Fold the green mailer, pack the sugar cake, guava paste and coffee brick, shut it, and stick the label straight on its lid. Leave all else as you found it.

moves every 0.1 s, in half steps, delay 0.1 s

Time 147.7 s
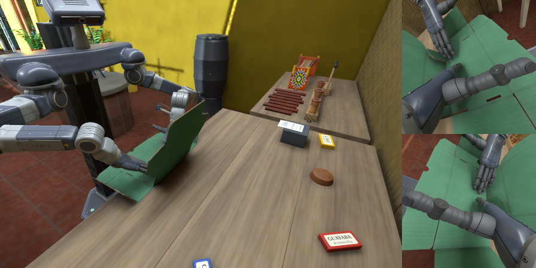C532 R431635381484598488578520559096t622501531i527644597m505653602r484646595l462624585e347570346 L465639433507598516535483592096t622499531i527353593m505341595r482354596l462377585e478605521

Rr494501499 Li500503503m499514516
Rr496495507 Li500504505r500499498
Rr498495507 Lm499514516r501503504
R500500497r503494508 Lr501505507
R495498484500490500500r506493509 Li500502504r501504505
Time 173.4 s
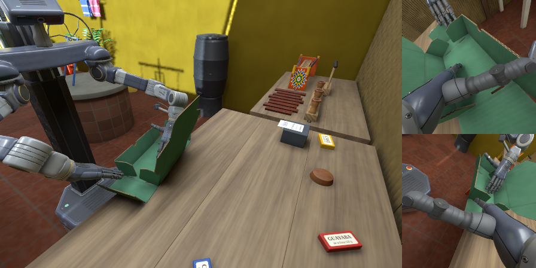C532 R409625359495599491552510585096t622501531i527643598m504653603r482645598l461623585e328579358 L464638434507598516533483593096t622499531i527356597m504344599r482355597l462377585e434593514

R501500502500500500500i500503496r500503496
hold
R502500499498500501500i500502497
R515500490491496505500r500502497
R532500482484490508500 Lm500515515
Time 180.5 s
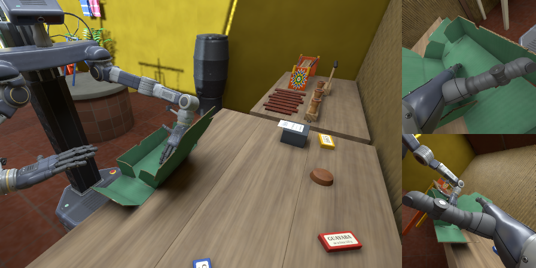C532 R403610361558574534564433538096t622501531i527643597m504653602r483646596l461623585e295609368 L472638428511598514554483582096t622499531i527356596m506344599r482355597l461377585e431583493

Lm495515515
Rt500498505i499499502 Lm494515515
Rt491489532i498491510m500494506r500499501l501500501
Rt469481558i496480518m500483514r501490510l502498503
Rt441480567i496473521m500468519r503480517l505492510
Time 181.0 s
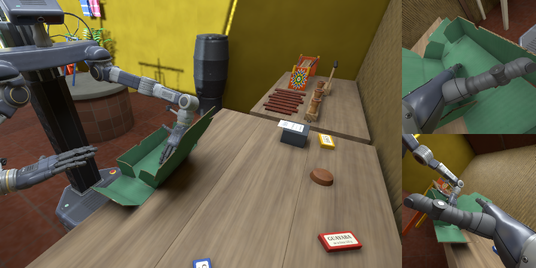C532 R403610361558574534564433537096t621501545i526641600m504652604r483645597l461623585e295609368 L472638428511598514555483582096t622499531i527356596m504344599r482355597l461377585e431583493

Rt417492554i496475516m500467515r504470518l508485515 Lm496515515
Rt431504530i498482509m500476508r503477511l508485513 Lm497515515
Rm500485503
Rr501494501l502497502 Lm498515515
Rt490502501l501499501
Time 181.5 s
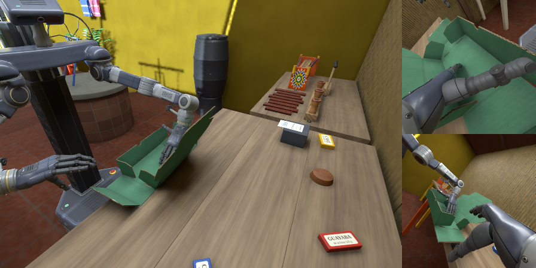C532 R403610361558574534564433537096t525486622i521607624m505610625r487610621l471606601e295609368 L472638428511598514555483582096t622499531i527356596m504344599r482355597l461377585e431583493

R504512499503500495500 Lm499515515
R510536500510500484500t495500500
R514556501515500475500
R517566504517500470500
R525562515514498473500e535548536 Lm497515515
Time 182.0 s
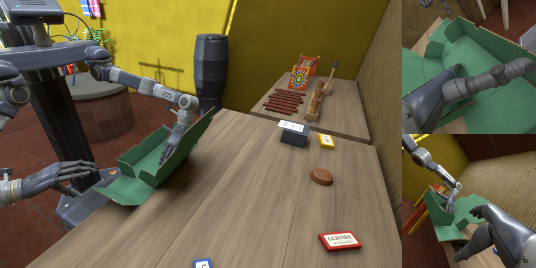C532 R405617362566565539556424532096t515488623i521606624m505606625r488607622l472604602e298617373 L472638428511598514554483582096t622499531i527356596m505344599r482355597l461377585e431583493

R539546535510494481500e536528522
R549530548507492489500e537518514 Lm496515515
R552522551505492493500e537514511 Lm495515515
R546508547502492496500e532506505
R538484544498492501500e523494494
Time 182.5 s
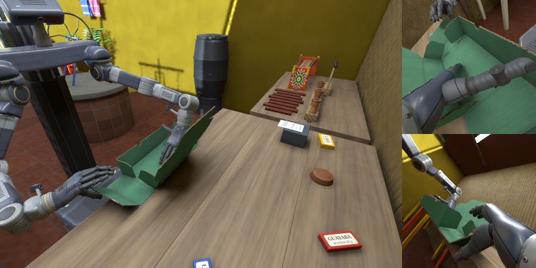C532 R416628372573549548541413527096t515488623i521606624m505606625r488607622l472604602e308626380 L472638428511598514555483582096t622499531i527356596m505344599r482355597l461377585e431583493

R530462537497488505500e521478478 Lm495515515
R525452531494478508500
R528454528492470509500
R540462524494466508500t502507502
R546470519497464505500t501508503 Lm497515515
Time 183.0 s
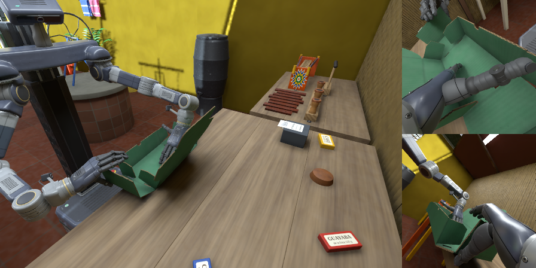C532 R424619381561555557540416538096t515483621i521606624m505606625r488607622l472604602e317618373 L472638428511598514555482582096t622499531i527356596m504345599r482355597l461377585e431583493

R547476516497464503500t500507502e613442496
R544482519498464501500t500506502
R540486524500466500500t499506502 Lm497515515
R531488522500476500500 Lm498515515
hold
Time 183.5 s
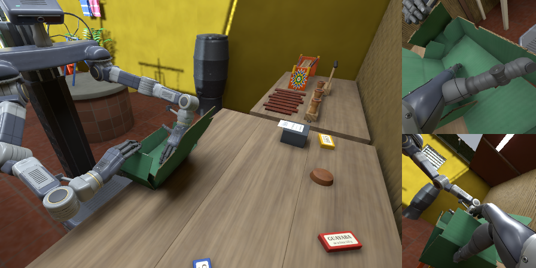C532 R436613388536558574525418552096t517487623i521606624m505606625r488607622l472604602e352598374 L472638428511598514555483582096t622499531i527356596m504344599r482355597l461377585e431583493

R503498503t497505501
R500498500500500497500t497505501 Lm497515515
Lm496515515
R501500502t497504501
hold
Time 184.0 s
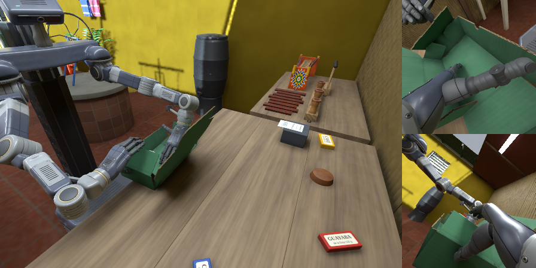C532 R437613388534557574524418552096t516488623i521606624m505606625r488607622l472604602e353598374 L472638428511598514555483582096t622499531i527356596m505344599r482355597l461377585e431583493

hold
Lm496515515
hold
hold
hold
Rt497504500 Lm496515515
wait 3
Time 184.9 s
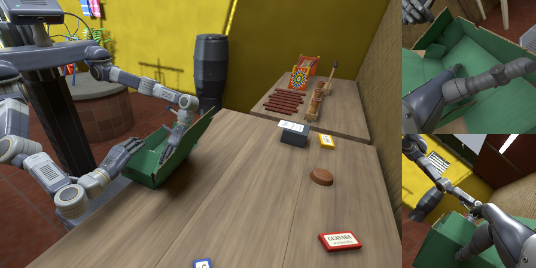C532 R437613389534558574524418552096t514489623i521606624m505606625r488607622l472604602e353598374 L472638428511598514555483582096t622499531i527356596m504344599r482355597l461377585e431583493

Rt499503500
hold
Rt500502500
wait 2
Rt501503501
hold
Rt501503501
hold
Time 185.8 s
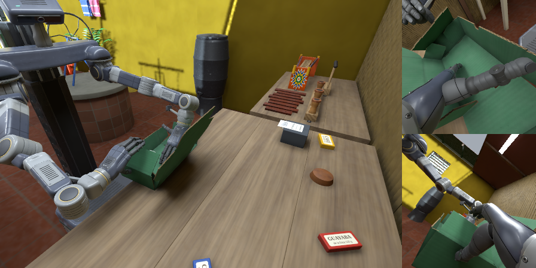C532 R437613388534557574524418552096t515490622i521606624m505606625r488607622l472604602e353598374 L472638428511598514555483582096t622499531i527356596m504344599r482355597l461377585e431583493

hold
Rt501502500
hold
hold
Rt501503501
hold
Rt502503501
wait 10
Lm497515515
hold
hold
hold
hold
Lm496515515
hold
Rt502502501
hold
hold
hold
Rt502502500
hold
hold
R503510503497498503500t500508503i500490502m499495500r500495500l500496502
R501518504494496505500t499507502i500483501m499488500r500488500l501491505
R501516504495498504500t499505501i500485501m500488500r500488500l501490505
R501512502t499501500i500489500m500488500r500488500l500489504
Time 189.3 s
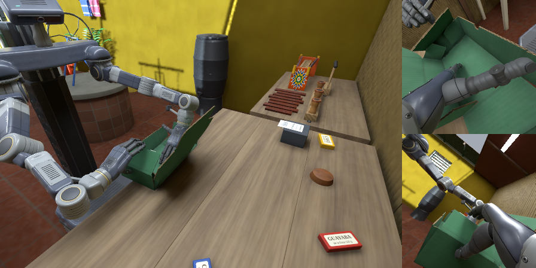C532 R437614389532560573524420555088t516494624i521595626m504600625r488601622l472598606e355596375 L472638428511598514555483582096t622499531i527356596m504344599r482355597l461377585e431583493

R499510498498500501500i500490500m500488500r500488500l500489502
R499508498i500495500m500488500r500488500l500495501
R499508498496500501500i500496500m500495500r500495500l500499499
R501508502491500502500m500495500r500496500l500498499
R501508502488500505500t500509502i500496500m500499500r500495500l500495500 Lm497515515
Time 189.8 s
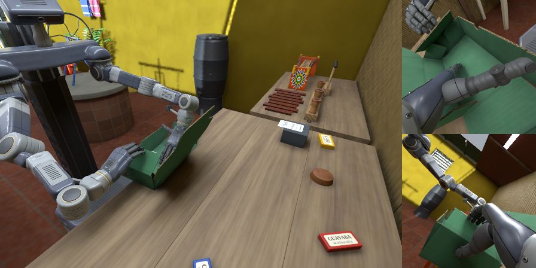C532 R437617388531562572525422557073t515495624i521582625m504583625r488583622l473585610e355596375 L472638428511598514555483582096t622499531i527356596m504344599r482355597l461377585e431583493

R501508502485500507500r500498500l500498500
R503510503482500510500t500508501m500498500r500497500l500497500
R501510504479500509500i500498500
R501510504478500511500
R503510503476500512500i500497500r500502500l500503500
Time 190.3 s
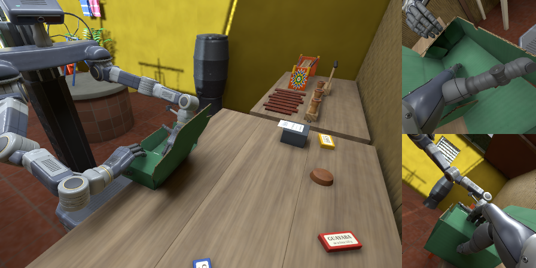C532 R437619389527574561529433568063t515503626i521580626m504584625r488578622l473580609e352595373 L472638428511598514555483582096t622499531i527356596m504344599r482355597l461377585e431583493

R503512503476500512500t500502500i500496500m500497500e493480488
R501514502475500510500t500504500i500495499m500496499
R501514502475500510500t500504500i500494499
R500514500476500512500t500505500i500493499m500495499 Lm498515515
R500516500484500508500t501505500i500492500 Ll498501500
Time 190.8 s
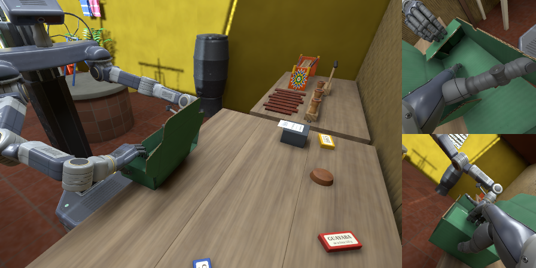C532 R437620389519588543535453581059t515508626i521580625m504583625r488580622l473582609e351590370 L472638428511598514555483582096t622499531i527356596m504344599r482355597l462377585e431584493

Rt501506500i500491500m501494500 Ll496501501
Rt500507499i500491499m501493499 Lm500515515l493502501
R499512496t500507499i500488499m500493500r500492500l500492500 Lm501515515l491503501
R499512496497500503500t500502499i500489499m500492500r500490500l500490500 Lm502515515l491503500
Rt500500499m500491500r500490500l500490500 Lm504515514l490502500
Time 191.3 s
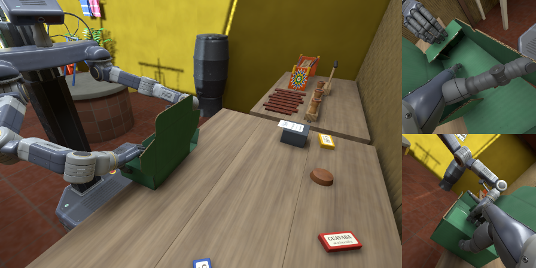C532 R437621389517591538536459584051t515513625i521579626m504581625r488575622l473577609e351589369 L472638428511598514555482582096t622499531i527356596m502345599r482355597l461378586e431584494

Rt500501499i500489499m500490499r500493500l500493500 Lm506515514l490501500
Lm508514514l491502502
Rt500503500i500490499 Lm510511512
R502502499500500500500t500504500i500490499m500492499r500495499l500499500 L502502499500500500500m511509510l491501499
Rl500499500 Lm512509510l491500497
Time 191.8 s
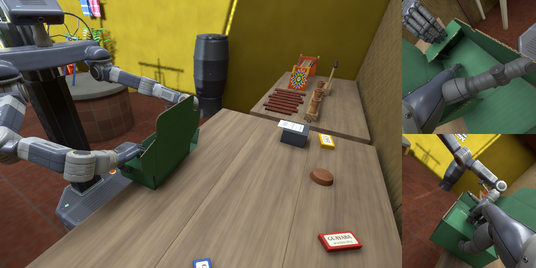C532 R437620390517591538536458584050t515511624i521575626m504577626r488569622l473569609e351589369 L472638428511599512556483581096t622499531i527356596m503346601r482355597l460378587e431584494

Rt500506500i500491499m500493500r500497500l500498500 Lm509509508l493498495
Ri500491499r500498500l500498500 Lm504506506l497497495
Rt500507499m501494499r500498500l500498500 Lm500504504l500496495
R499510498t500508500i500491499m501493499r500497500l500497500 L500508503509498498500m496502502l502495494
R497516497497500503500 L501514504515498496500m492501501l503495494
